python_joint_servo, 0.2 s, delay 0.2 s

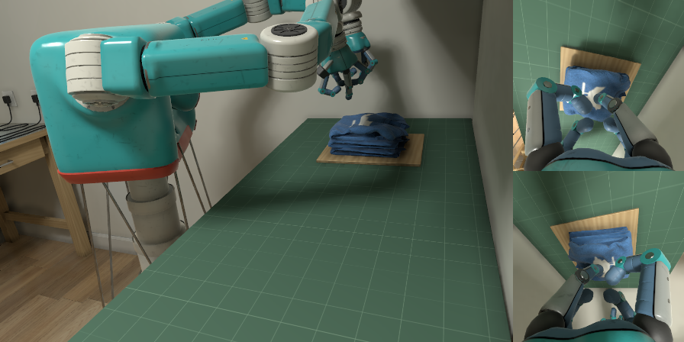R joints 88 21 -58 79 71 -90 -26, 529 26 177, 26 17 -95, -16 98 13, 5, tips 0 0 123, 20 0 91, 0 19 91, -19 0 91. L joints 102 46 -93 69 -72 74 74, 606 200 182, 15 -7 -99, 83 56 8, 5, tips 0 -1 123, 19 0 91, 0 -19 91, -19 0 91. Torso joints 378. Base. Camera 305 -949 393, -2 93 -37, 99 -2 -11
right.servo_j([1.528, 0.360, -1.009, 1.373, 1.246, -1.563, -0.459])
right.gripper.move(0.005)
right.move_thumb(0.000, 0.000, 0.123)
right.move_index(0.020, 0.000, 0.091)
right.move_middle(0.000, 0.019, 0.091)
right.move_ring(-0.019, 0.000, 0.091)
left.servo_j([1.780, 0.811, -1.619, 1.202, -1.264, 1.294, 1.297])
left.gripper.move(0.005)
left.move_thumb(0.000, -0.001, 0.123)
left.move_index(0.019, 0.000, 0.091)
left.move_middle(0.000, -0.019, 0.091)
left.move_ring(-0.019, 0.000, 0.091)
torso.move(0.378)
base.move(0.000, 0.000, 0.000)

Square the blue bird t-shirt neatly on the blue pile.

right.servo_j([1.528, 0.361, -1.010, 1.374, 1.245, -1.562, -0.458])
right.move_ring(-0.019, 0.000, 0.092)
left.servo_j([1.781, 0.812, -1.620, 1.203, -1.266, 1.294, 1.298])
left.gripper.move(0.026)
left.move_thumb(0.000, 0.025, 0.130)
left.move_index(0.031, 0.000, 0.110)
left.move_middle(0.000, -0.031, 0.110)
left.move_ring(-0.031, 0.000, 0.110)
base.move(0.000, 0.000, -0.001)
